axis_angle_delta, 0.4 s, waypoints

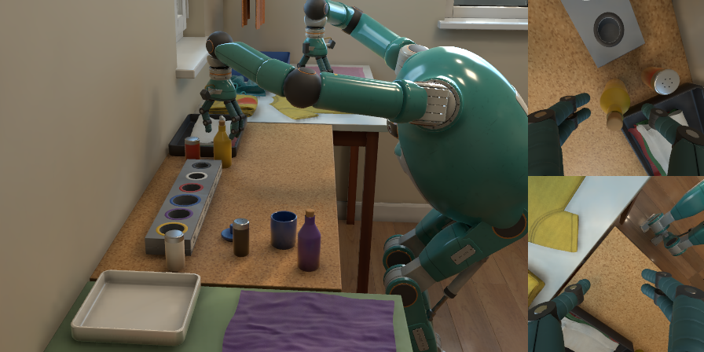R 413 -195 156, 0 0 -100, -75 66 0, 71, tips 0 -45 146, 12 43 147, -12 43 147. L 634 179 105, 0 0 -100, 90 -43 0, 71, tips 0 45 145, 12 -44 146, -12 -43 146. Base. Camera 259 1877 663, 14 -92 -37, -99 -15 0

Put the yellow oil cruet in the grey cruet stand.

right position: 0.0 0.0 0.0; gripper: 7.1; thumb: 0.0 0.0 0.0; index: 0.0 0.0 0.0; middle: 0.0 0.0 0.0
left position: 0.0 0.0 -2.6; rotation: -0.92 -0.20 -0.34 0.1; gripper: 7.2; thumb: 0.0 0.0 0.0; index: 0.0 0.0 0.0; middle: 0.0 0.0 0.0
base: 0.0 0.0 0.0
